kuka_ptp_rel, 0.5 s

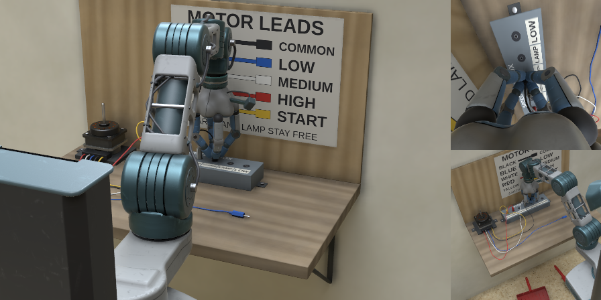R joints -7 -5 33 75 0 72 -111, 672 110 67, 0 0 -100, -54 84 0, 5, tips 0 -12 157, 10 0 156, 0 12 158, -13 0 158. Torso joints 519. Camera -833 -554 719, 86 36 -37, 39 -92 0

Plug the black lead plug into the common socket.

PTP_REL {A1 0.05, A2 -0.02, A3 -0.85, A4 -0.53, A5 -0.01, A6 1.30, A7 -0.03}
GRIP(11.8)
SET_thumb({thumb_x 0.0, thumb_y -40.9, thumb_z 21.7})
SET_index({index_x 49.4, index_y 0.0, index_z 35.1})
SET_middle({middle_x 0.0, middle_y 51.9, middle_z 36.3})
SET_ring({ring_x -51.5, ring_y 0.0, ring_z 36.3})
